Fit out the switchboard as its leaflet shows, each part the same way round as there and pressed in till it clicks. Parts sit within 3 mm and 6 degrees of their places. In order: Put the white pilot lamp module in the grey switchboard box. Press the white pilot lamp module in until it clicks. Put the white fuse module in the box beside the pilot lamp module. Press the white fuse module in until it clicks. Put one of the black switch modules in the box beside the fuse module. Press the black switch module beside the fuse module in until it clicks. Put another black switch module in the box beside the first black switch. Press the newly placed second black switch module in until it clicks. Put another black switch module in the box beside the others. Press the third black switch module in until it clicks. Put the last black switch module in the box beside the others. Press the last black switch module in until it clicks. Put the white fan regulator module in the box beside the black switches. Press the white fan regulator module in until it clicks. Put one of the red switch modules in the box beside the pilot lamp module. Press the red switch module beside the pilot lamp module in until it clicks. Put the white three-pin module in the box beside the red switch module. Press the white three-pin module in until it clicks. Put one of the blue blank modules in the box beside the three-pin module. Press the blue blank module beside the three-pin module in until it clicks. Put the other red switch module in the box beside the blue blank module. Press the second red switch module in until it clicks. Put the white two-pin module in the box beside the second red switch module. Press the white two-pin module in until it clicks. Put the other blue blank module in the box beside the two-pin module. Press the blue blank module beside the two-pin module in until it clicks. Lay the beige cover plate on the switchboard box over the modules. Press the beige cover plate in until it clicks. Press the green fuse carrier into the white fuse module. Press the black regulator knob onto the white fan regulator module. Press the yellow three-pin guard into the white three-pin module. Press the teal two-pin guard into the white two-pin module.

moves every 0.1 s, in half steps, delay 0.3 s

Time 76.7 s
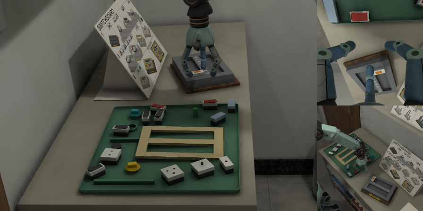C527 R518666634500600501425499566065t500460647i535520647m465520647e574550594

R515500374497540500500
R515500377497540500500
R515500377498540499500
R516500376498540499500
R515500377497538500500
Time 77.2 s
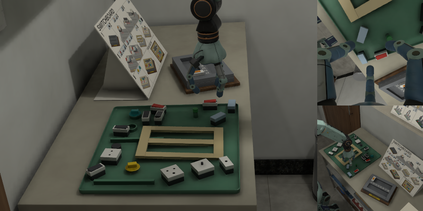C527 R522666600500600501454499589065t500459647i536521647m465520647e582543580

R513500376497538500500
R515504374498540499500
R515510380498540499500
R514522387497536500500
R512536399497532500500
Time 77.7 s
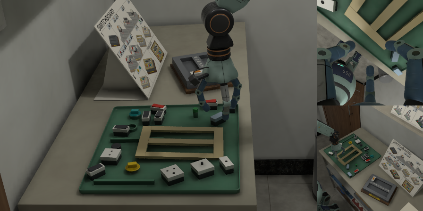C527 R527666566500600501490499599066t500459647i536521647m465520647e586541571

R506544433497522500500
R502544467497510500500
R502528489
hold
R500502500500500500500
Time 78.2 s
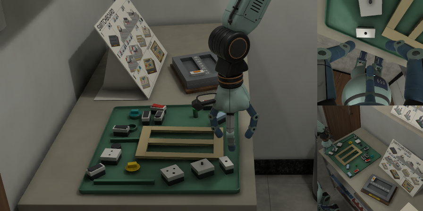C527 R530674538500600501521499598066t500459647i536521647m465520647e580544562

hold
R498500499
R498500499
R496510499
R493520496500502500500
